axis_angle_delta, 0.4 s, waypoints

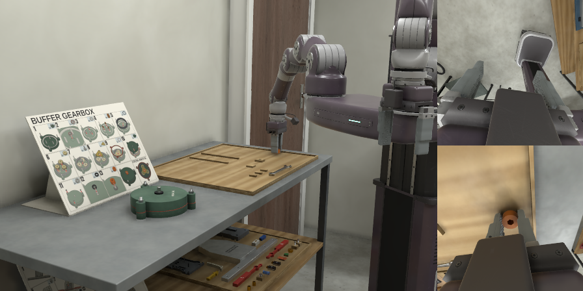R -87 -702 29, 0 0 -100, -82 -57 0, 28. L 246 339 275, 0 0 -100, 0 -100 0, 94. Base. Camera 1041 1134 483, -41 -89 -20, -91 42 1

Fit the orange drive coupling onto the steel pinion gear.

right position: 0.0 0.0 2.5; gripper: 0.1
left position: 0.0 0.0 0.0; rotation: -0.55 0.84 0.02 0.1
base: 0.0 0.0 0.0
